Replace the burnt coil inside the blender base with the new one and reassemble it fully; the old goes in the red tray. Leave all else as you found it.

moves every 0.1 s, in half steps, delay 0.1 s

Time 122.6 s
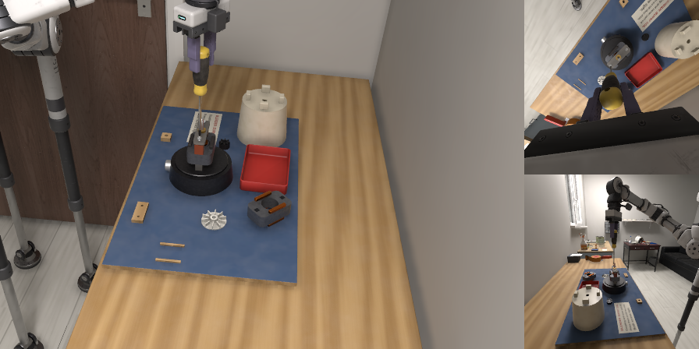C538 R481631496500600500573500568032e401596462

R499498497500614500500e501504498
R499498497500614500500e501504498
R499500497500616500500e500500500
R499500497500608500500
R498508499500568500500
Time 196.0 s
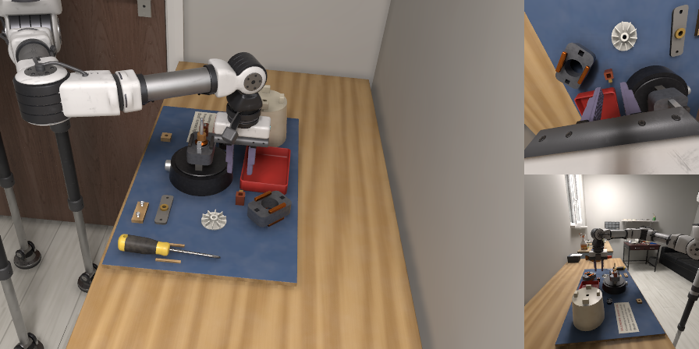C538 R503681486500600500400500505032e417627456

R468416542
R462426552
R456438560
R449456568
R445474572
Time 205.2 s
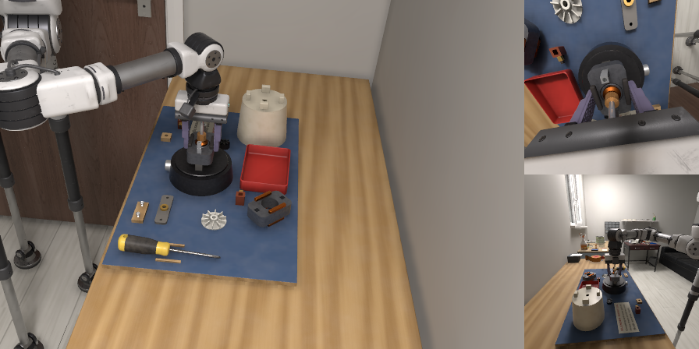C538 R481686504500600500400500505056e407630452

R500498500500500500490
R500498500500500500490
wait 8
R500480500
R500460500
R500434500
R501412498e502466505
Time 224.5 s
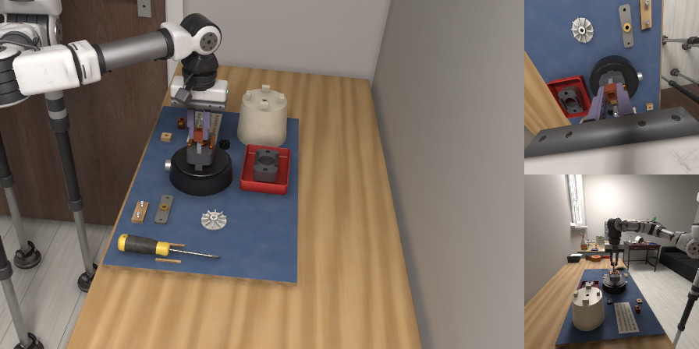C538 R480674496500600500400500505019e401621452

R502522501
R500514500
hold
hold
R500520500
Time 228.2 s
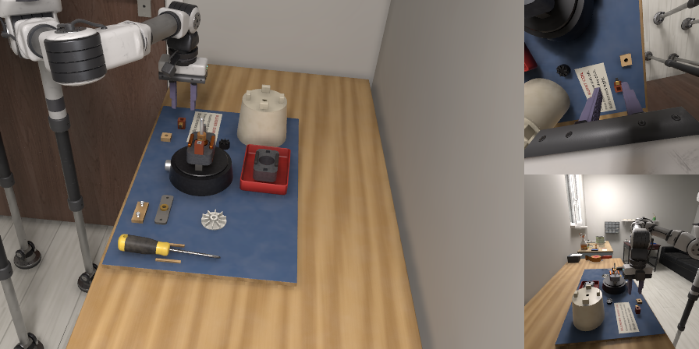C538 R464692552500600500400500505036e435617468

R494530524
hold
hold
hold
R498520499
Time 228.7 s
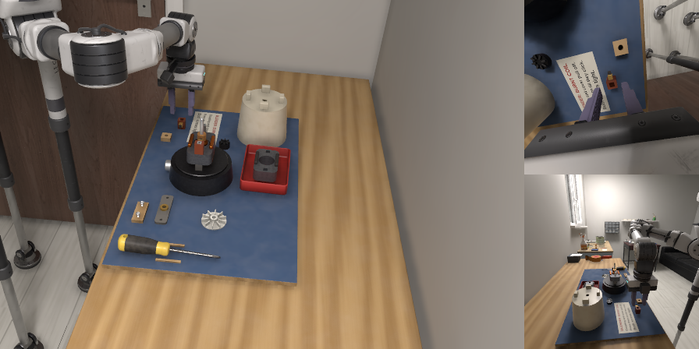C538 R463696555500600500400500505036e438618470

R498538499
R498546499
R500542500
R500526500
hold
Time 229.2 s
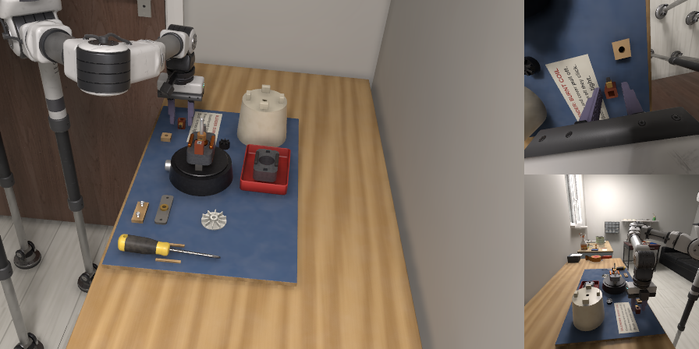C538 R463705555500600500400500505036e441623470

hold
R500498500500500500464
hold
hold
hold
hold
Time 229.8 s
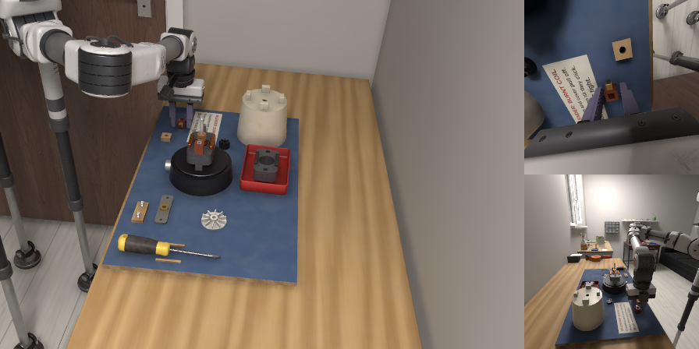C538 R463705555500600500400500505019e441623470

hold
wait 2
R506476489
R511452476
R517434461
R522428448
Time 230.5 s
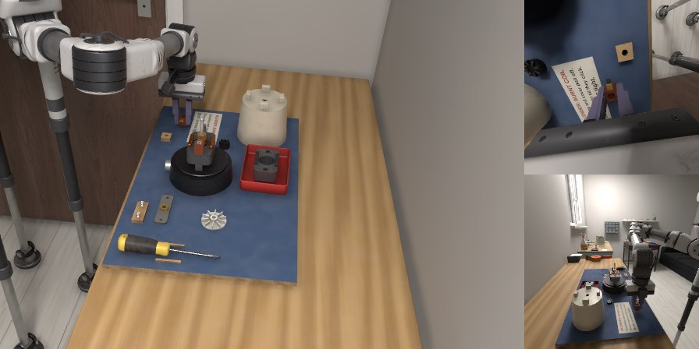C538 R465698552500600500400500505019e435618467

R525428438
R528432433
R529434431
R529438429
R531442426
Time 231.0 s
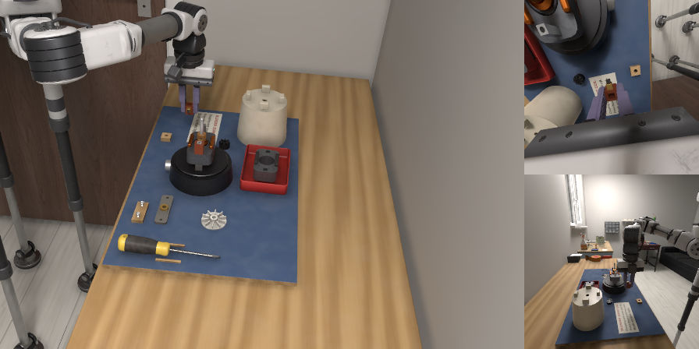C538 R472680535500600500400500505019e419612460

R532448424
R531460426
R529474429
R522500448
R514520471
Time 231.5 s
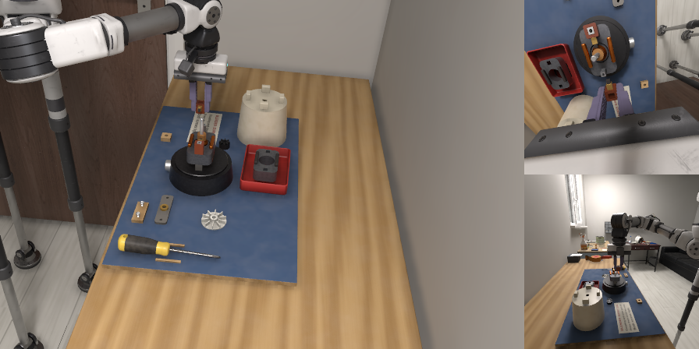C538 R480669516500600500400500505019e411612457

R507520488
hold
hold
hold
R500508500
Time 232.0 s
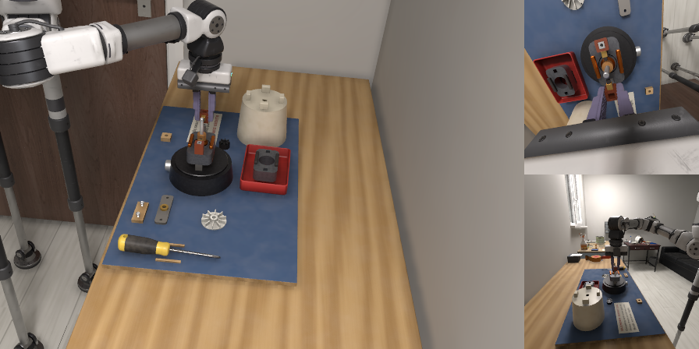C538 R482672513500600500400500505019e411613457

R500516500
R500522500
R499522502
R499514502
hold
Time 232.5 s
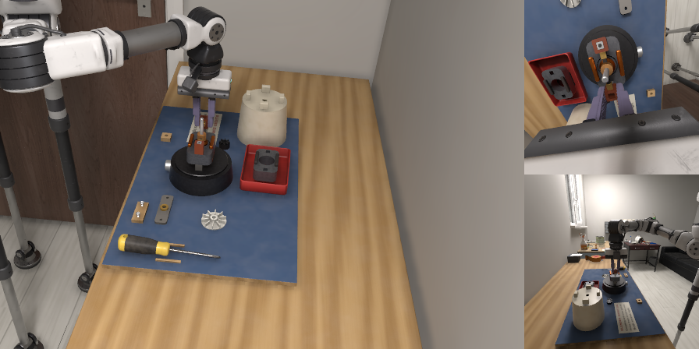C538 R481676513500600500400500505019e411615456

R500504500
hold
R500506500
R500520500
R500534500
R500538500
R500532500
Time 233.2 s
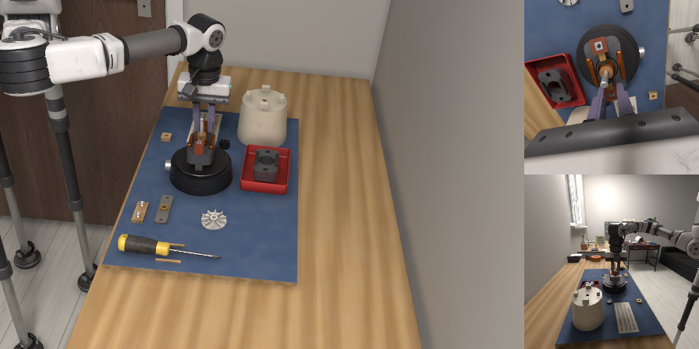C538 R482681513500600500400500505019e412617456

R500522500
hold
hold
R500510500
R500502500500500500513
R500500500
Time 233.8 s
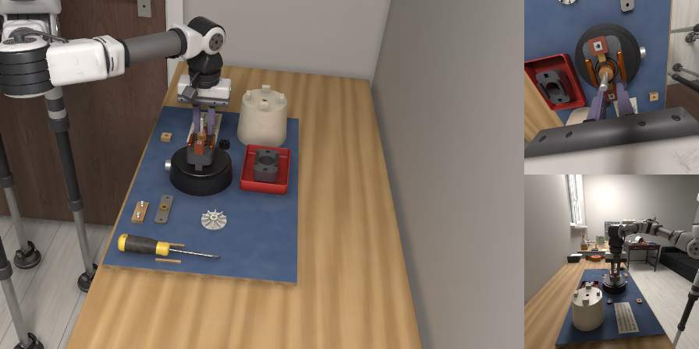C538 R482681513500600500400500505019e411617456

hold
hold
hold
hold
R500494500
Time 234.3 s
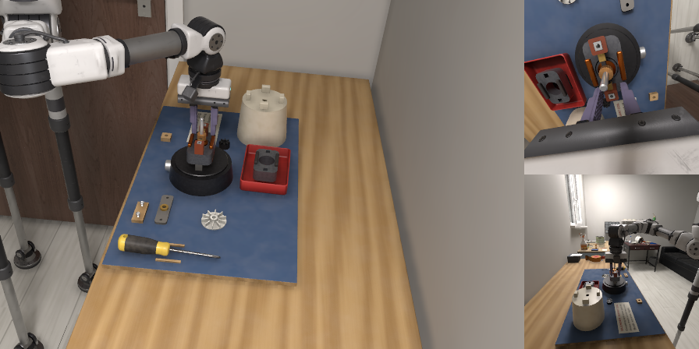C538 R482681513500600500400500505032e411617456

R500472500
R499444497
R496418491e486474504
R491410479500502500510e476470503
R481430460
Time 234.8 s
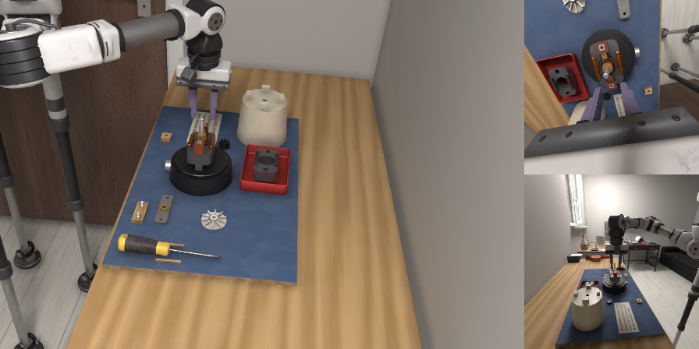C538 R481665511501600500400501505032e408611457

R474460440
R466500424
R462530415
R461554417499498502500
R464568423
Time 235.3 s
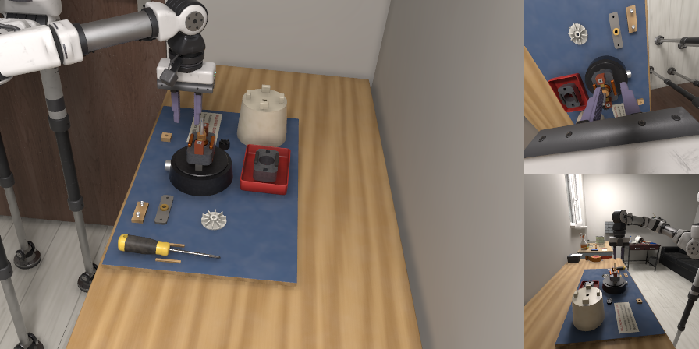C538 R472666492500600500400500505032e391616452

R469578431
R471584436
R474588443
R479592452
R486586467
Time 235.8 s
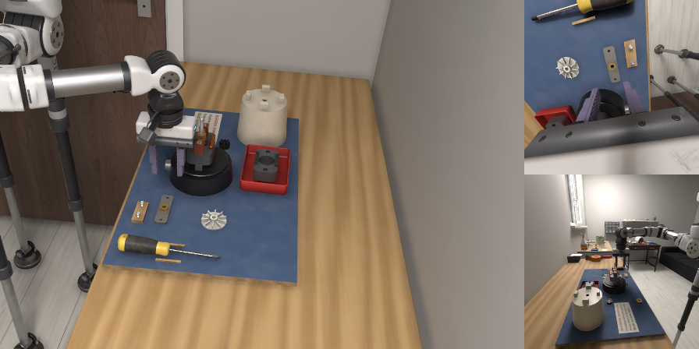C538 R465691474500600500400500505042e378629449

R492572482
R495542493
hold
R500500500
hold
R502502501
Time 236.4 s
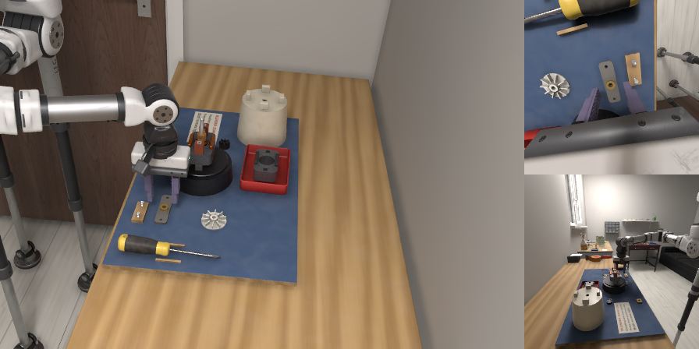C538 R464699473500600500400500505042e377633449

R502512501
R503526499
R503534499
R500536500
R500522500
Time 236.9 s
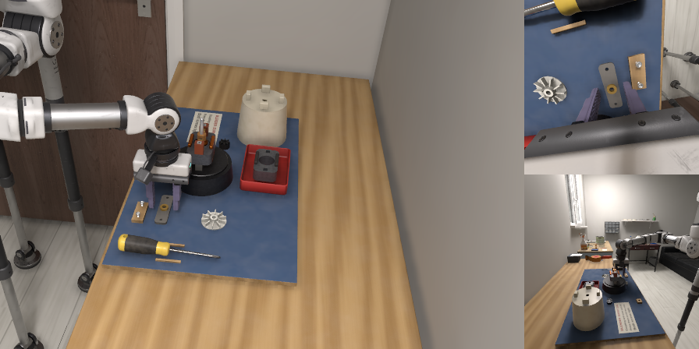C538 R464705473500600500400500505042e377637449

R500508500
hold
R500500500500500500460
R500500500500500500460
R500500500500500500460
hold
R500500500502500501464
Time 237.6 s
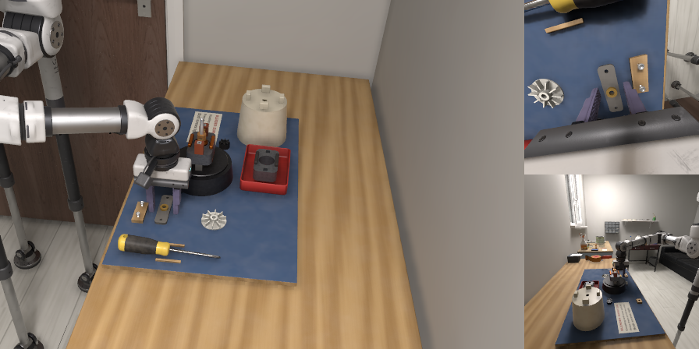C538 R464706473500600500400500505029e377637449

hold
hold
hold
R502466501
R503428504
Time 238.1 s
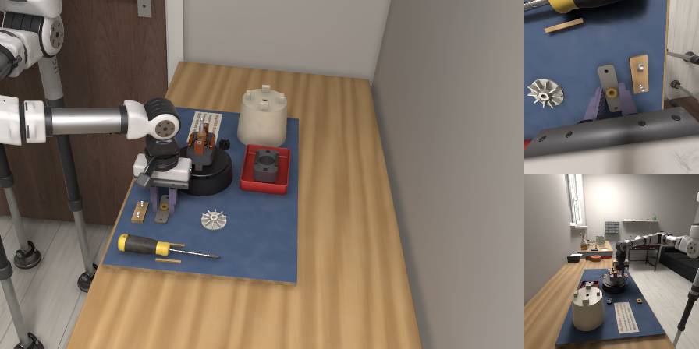C538 R465704473500600500400500505025e378636449

R503406506
R505402512
R510402519e513456505
R515404527e522458505
R521410537
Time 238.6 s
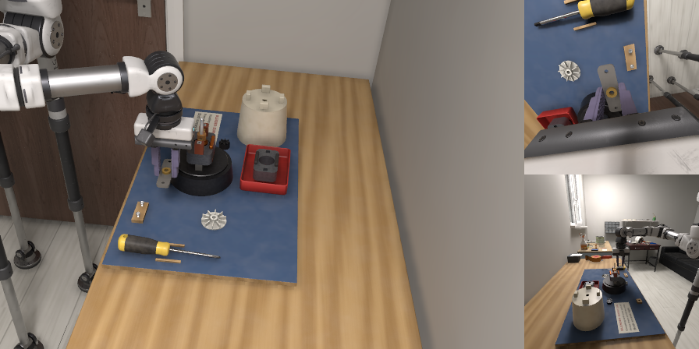C538 R467676478500600500400500505025e380623450

R527416547
R534430559
R539444571
R544464579
R545484580
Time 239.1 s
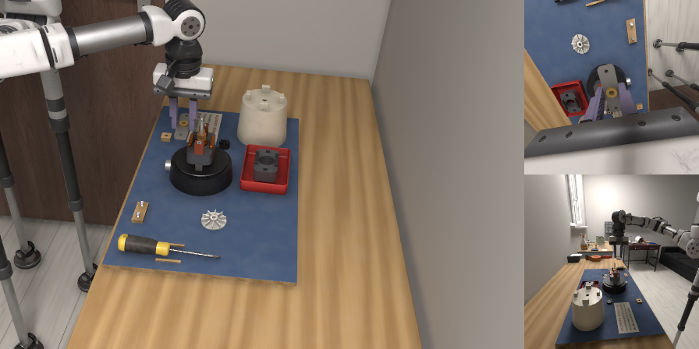C538 R475661494499600500400499505025e395612453

R537504566
R524514547
R512510525
R505504507
hold
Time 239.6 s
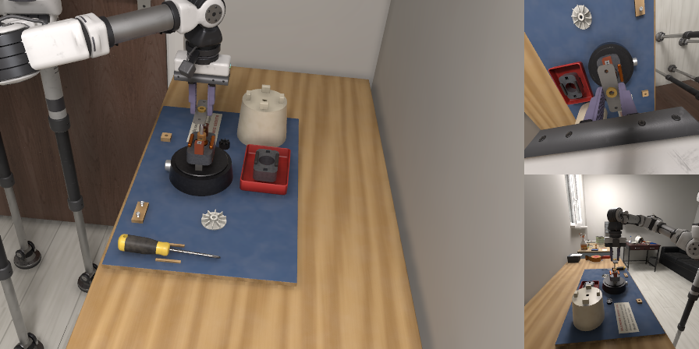C538 R481663504500600500400500505025e405611456

hold
R498508499498502499500
R498518499
R500524500
R500524500
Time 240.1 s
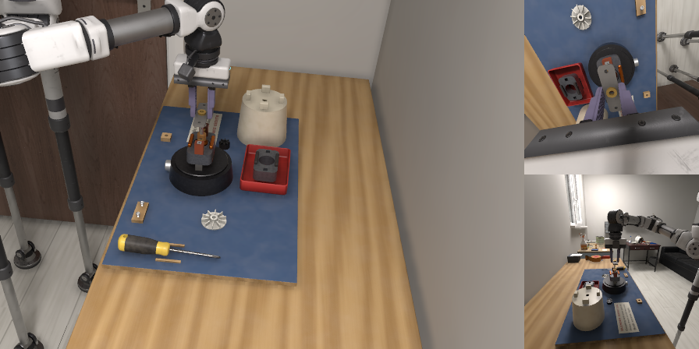C538 R481666504500600500400500506025e405612455

R500516500
hold
R500500500
hold
R500504500
R500520500
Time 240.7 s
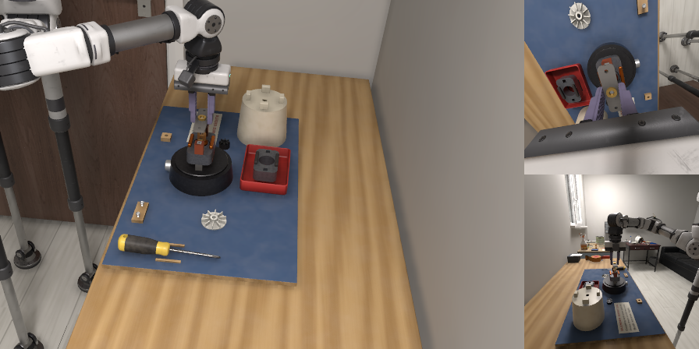C538 R481668504500600500400500506025e405613455

R500536500
R500538500
R500530500
R498518499
hold
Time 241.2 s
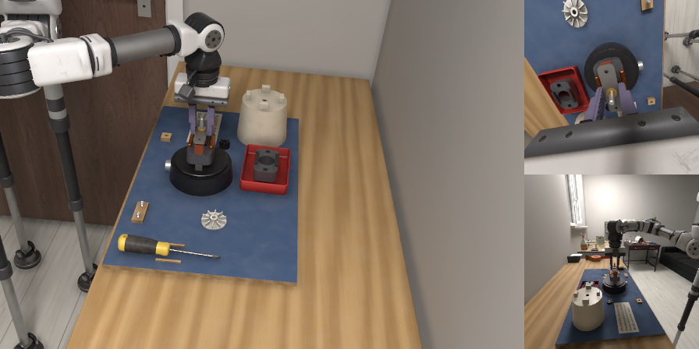C538 R481676504500600500400500506025e406617454

hold
R500502500500500500513
hold
hold
hold
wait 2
